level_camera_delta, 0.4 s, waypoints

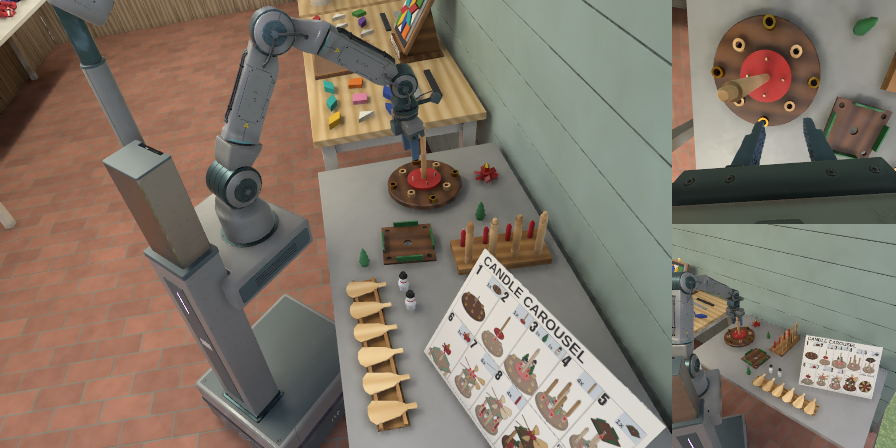R 99 842 1192, 7 100 3, 33 0 -94, 45. Base. Camera 1027, -10 67 73, 99 14 0

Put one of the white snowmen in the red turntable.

R469527403506470489500 B500500500
